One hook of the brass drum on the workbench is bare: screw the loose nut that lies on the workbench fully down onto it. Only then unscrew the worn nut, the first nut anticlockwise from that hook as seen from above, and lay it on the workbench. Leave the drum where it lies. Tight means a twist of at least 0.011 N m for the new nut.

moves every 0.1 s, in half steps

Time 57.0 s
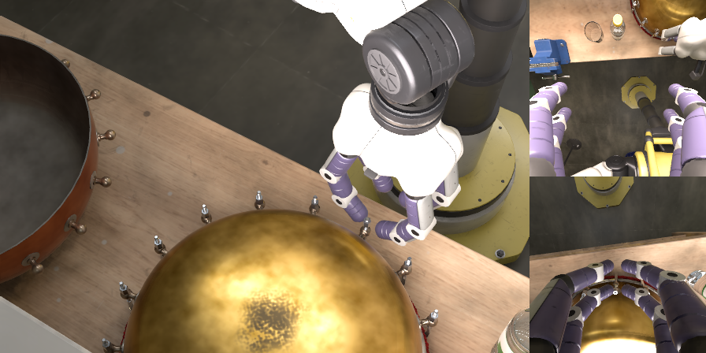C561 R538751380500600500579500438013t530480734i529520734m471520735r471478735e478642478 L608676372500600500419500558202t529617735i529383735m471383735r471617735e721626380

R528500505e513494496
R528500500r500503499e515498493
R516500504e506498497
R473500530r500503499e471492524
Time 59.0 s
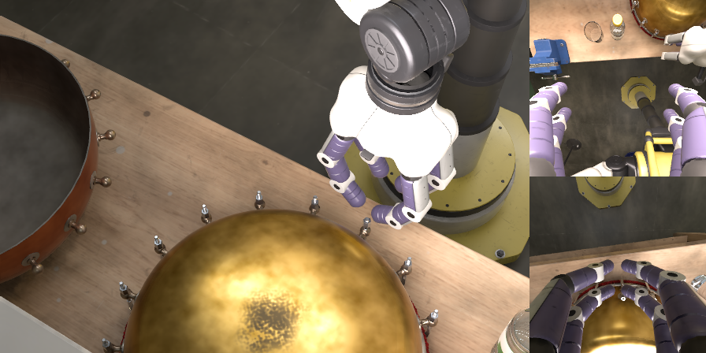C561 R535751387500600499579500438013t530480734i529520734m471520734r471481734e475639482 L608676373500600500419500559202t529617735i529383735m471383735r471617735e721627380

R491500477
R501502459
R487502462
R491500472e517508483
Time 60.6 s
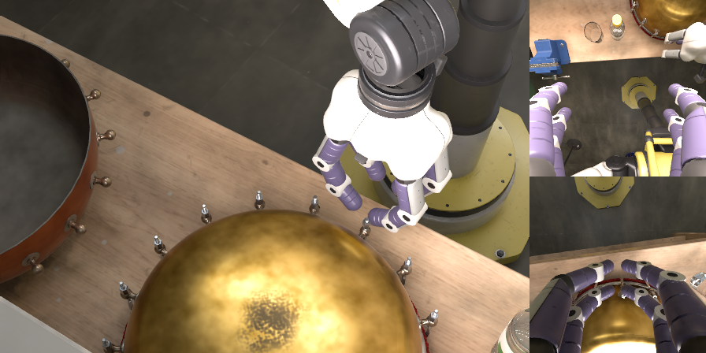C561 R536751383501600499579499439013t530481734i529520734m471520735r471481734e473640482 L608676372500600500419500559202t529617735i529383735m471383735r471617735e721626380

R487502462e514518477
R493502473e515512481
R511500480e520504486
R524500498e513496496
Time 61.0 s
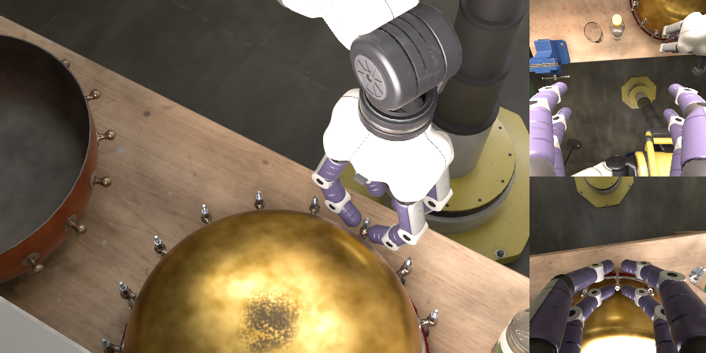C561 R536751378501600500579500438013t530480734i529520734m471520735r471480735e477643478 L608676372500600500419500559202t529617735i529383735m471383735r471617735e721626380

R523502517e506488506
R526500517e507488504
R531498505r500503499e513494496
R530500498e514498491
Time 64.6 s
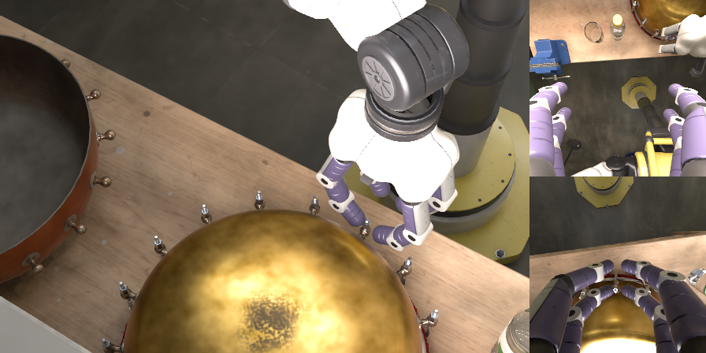C561 R537752379500600500579500438013t530480734i529520734m471521735r471478735e477643477 L608676372500600500419500559202t529617735i529383735m471383735r471617735e721626380

R526500517e507490504
R528498505e513494496
R527500498e515498493
R516500504r500503499
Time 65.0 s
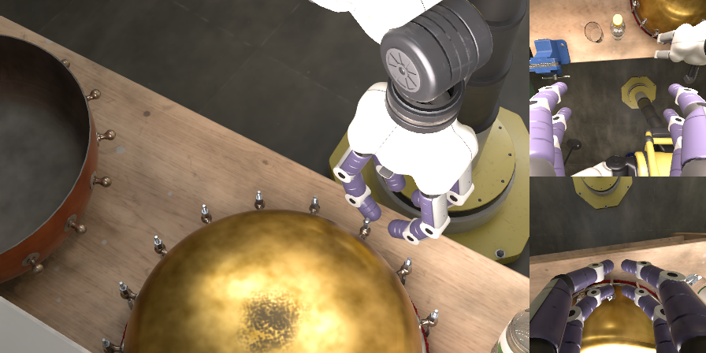C561 R543752380500600500579500438013t530480734i529520734m471520735r471480735e480641477 L608676372500600500419500558202t529617735i529383735m471383735r471617735e721626380

R473500530
R440500547r500501500e441486546
R454500519r500499500
R493500479
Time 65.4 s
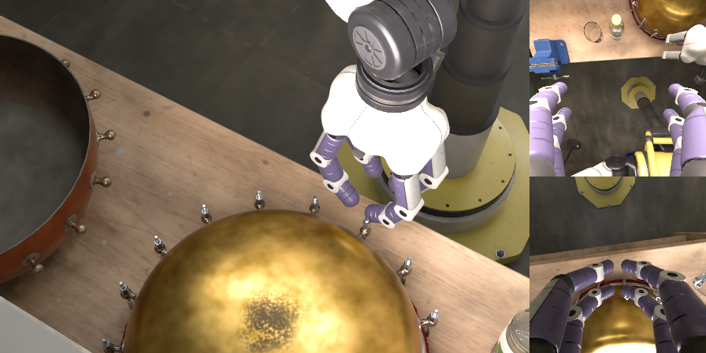C561 R535751386501600498579499438013t530480734i529520734m471519735r471481734e473639483 L608676373500600500419500559202t529617735i529383735m471383735r471617735e721627379

R501502459
R487502462
R493500473e517510483
R513500481e521500487
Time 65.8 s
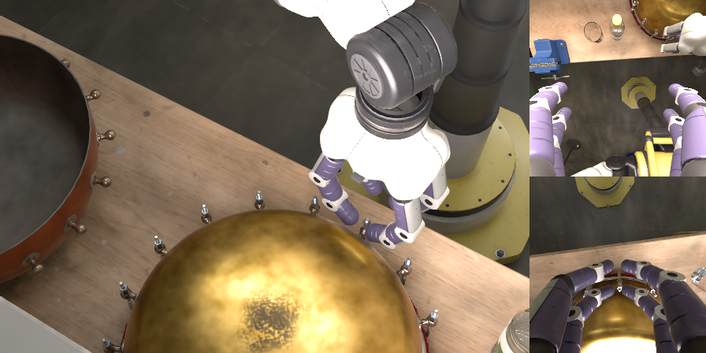C561 R535751379501600501579500438013t530480734i529520734m471520735r471480734e476643478 L608676373500600500419500559202t529617735i529383735m471383735r471617735e721627380

R524500498e514492497
R523502517e506488506
R523502517r500502500e507490504
R528498505r500503500e513494496
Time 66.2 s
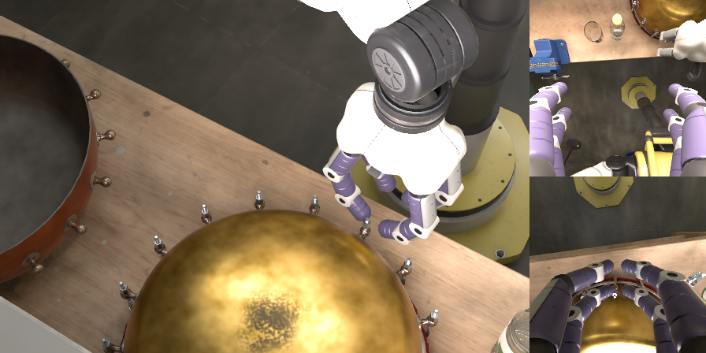C561 R540752381500600500579500438013t530480734i529520734m471520735r471478735e478641478 L608676373500600500419500559202t529617735i529383735m471383735r471617735e721627380

R530498498e514498491
R516500504r500503499e506498497
R473502530e471492524
R438500546e441488546
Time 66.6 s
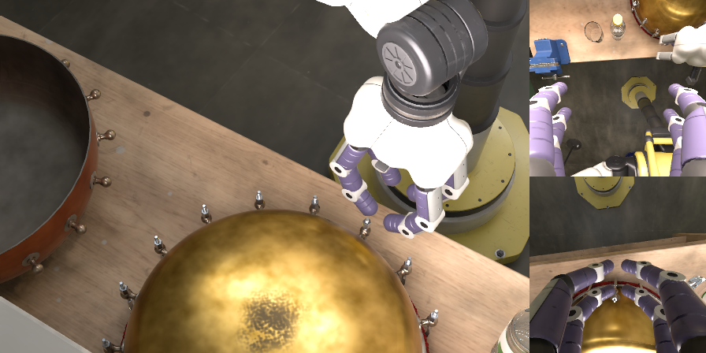C561 R539752384499600500579501438013t530481734i529520734m471520735r471481734e478640479 L609676372500600500419500558202t529617735i529383735m471383735r471617735e721627380

R454498519r500499500e461498526
R493500479e503514489
R502502460e518520473
R487502462e515516479
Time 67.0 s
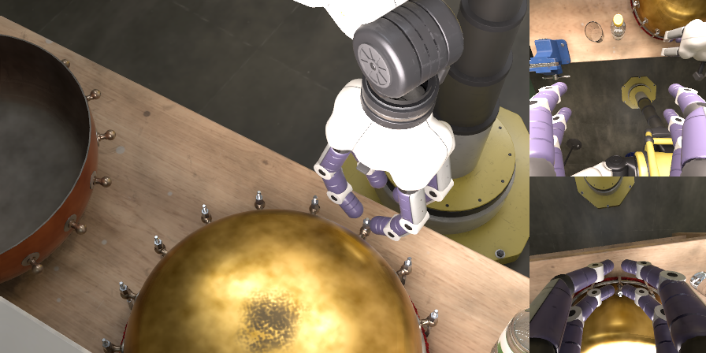C561 R535752381500600500579500439013t530480734i529520734m471521735r471480734e475641480 L609676372500600500419500558202t529617735i529383735m471383735r471617735e721626380

R493500473e514510483
R511500483e517506486
R524502498e513496496
R523502517e506488506
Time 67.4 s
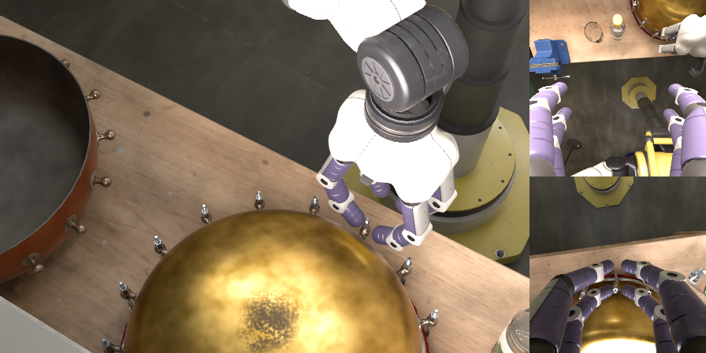C561 R537752379500600501579500438013t530480734i529520734m471520735r471478735e477643477 L608676372500600500419500559202t529617735i529383735m471383735r471617735e720626380

R526500517e507488504
R528498505r500503499e513494496
R528500500e514500491
R516500504r500503499e504498499
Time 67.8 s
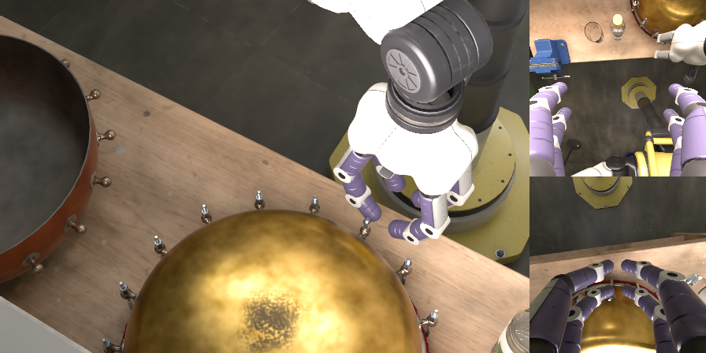C561 R543752381500600500579500438013t530480734i529520734m471520735r471480734e480641477 L608676372500600500419500558202t529617735i529383735m471383735r471617735e721626380

R473500530e471492524
R438500546e441486546
R454500519r500499500e461498526
R490500479e503514489
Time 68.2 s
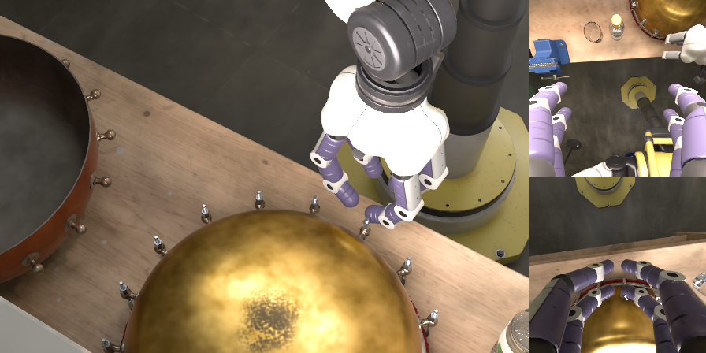C561 R535752386501600499579499438013t530480734i529520734m471520735r471481734e473639483 L608676373500600500419500559202t529617735i529383735m471383735r471617735e721627379

R502502460e521520473
R487502462e515516479
R493502473e514512483
R513500481e517506486
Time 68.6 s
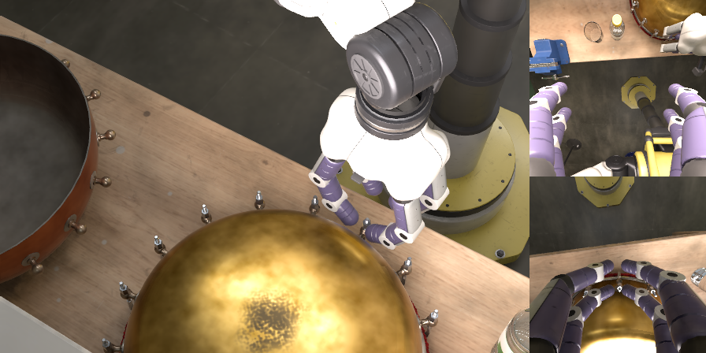C561 R535752379501600500579500438013t530480734i529520734m471520735r471480734e476643478 L608676373500600500419500559202t529617735i529383735m471383735r471617735e721627380

R524502498e513494496
R523502517
R524500518r500502500
R528498505r500503500
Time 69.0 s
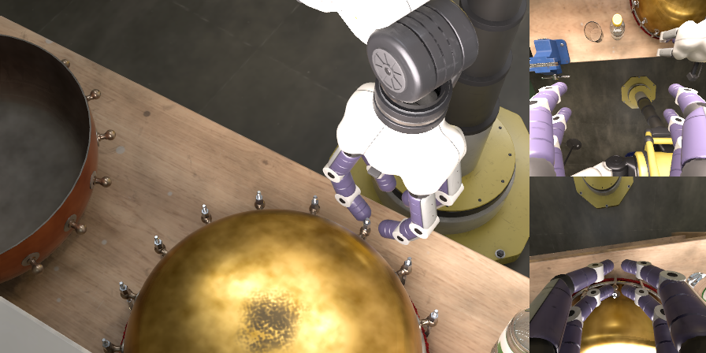C561 R540752381500600500579500438013t530480734i529520734m471520735r471478735e478642478 L608676373500600500419500558202t529617735i529383735m471383735r471617735e721627379

R530500498r500503500
R516500504
R472500529e472488526
R437500547e444482549
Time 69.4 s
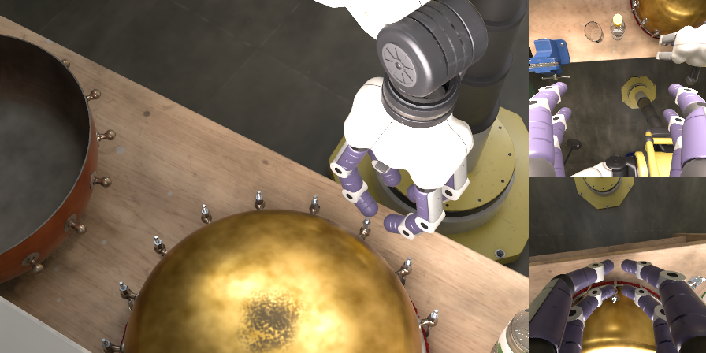C561 R539752384499600500579501438013t530481734i529520734m471520735r471481735e478640479 L609676372500600500419500558202t529617735i529383735m471383735r471617735e721627380

R455500520r500499500
R491500480
R501502459
R487502462
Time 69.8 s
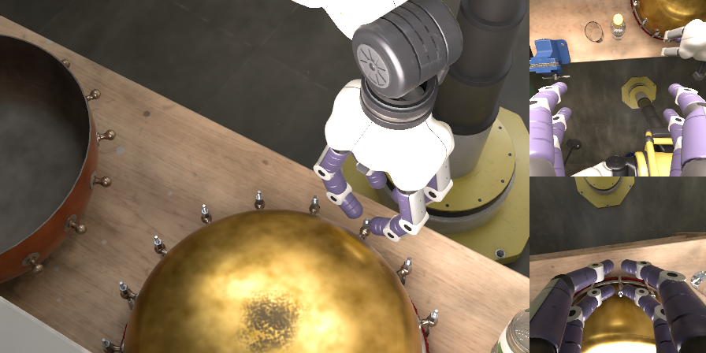C561 R535752381500600500579500439013t530480734i529520734m471521735r471480735e474641480 L609676372500600500419500558202t529617735i529383735m471383735r471617735e721626380

R491502480
R506500494
R513500498m500498499
Re508492500
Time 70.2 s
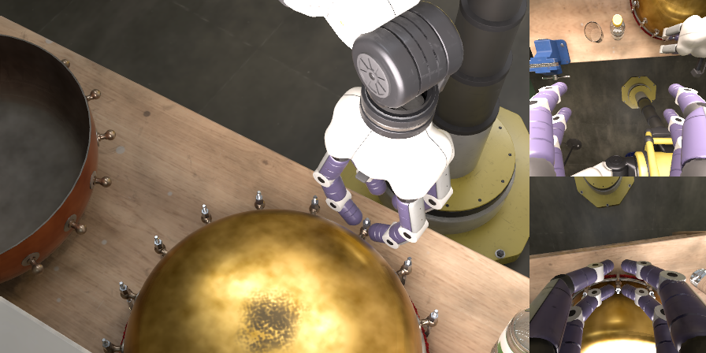C561 R536752379500600500579500438013t530480734i529520734m471520735r471480735e476643478 L608676372500600500419500559202t529617735i529383735m471383735r471617735e721626379

R501500501
hold
R500500500
R503500491
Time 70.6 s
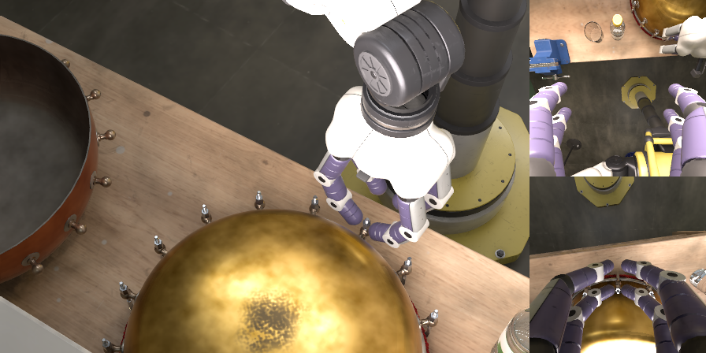C561 R536752379500600500579500438013t530480734i529520734m471519734r471480735e476642478 L608676372500600500419500558202t529617735i529383735m471383735r471617735e721627379

R507500487
R510502501
R516500515
R526500517r500503499e507488504
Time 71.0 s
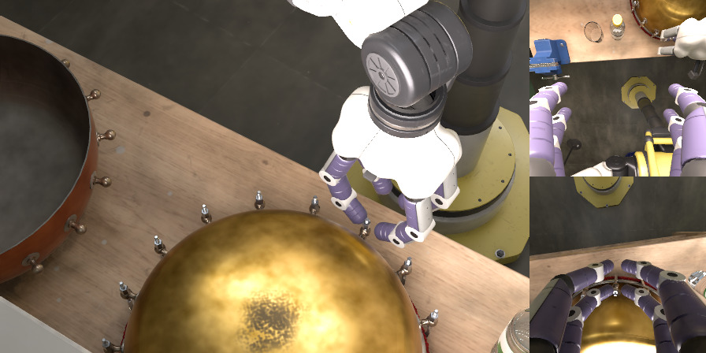C561 R538752380500600500579500438013t530480734i529520734m471519734r471478735e477643478 L608676373500600500419500558202t529617735i529383735m471383735r471617735e721627379

R531500505e517490497
R528500500r500503499
R513500504r500503499
R472500529
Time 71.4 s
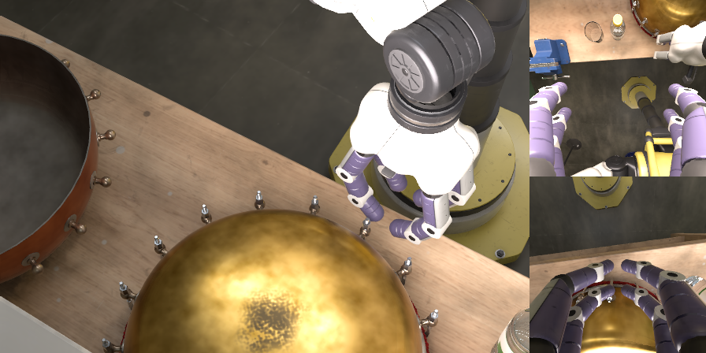C561 R543752382499600500579500438013t530481734i529520734m471520734r471481734e480641477 L608676372500600500419500558202t529617735i529383735m471383735r471617735e721626380

R440500547r500499500e443486547
R455498520
R493498479
R501502459
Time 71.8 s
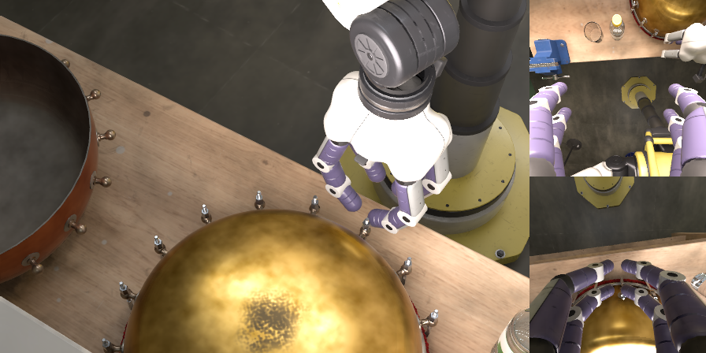C561 R536752383501600499579499439013t530480734i529520734m471520734r471480734e473640482 L608676373500600500419500559202t529617735i529383735m471383735r471617735e721627379

R487502462m500501500
R493502473e515510484
R513500481m500499500e520502486
R525502500m500499500e513494496
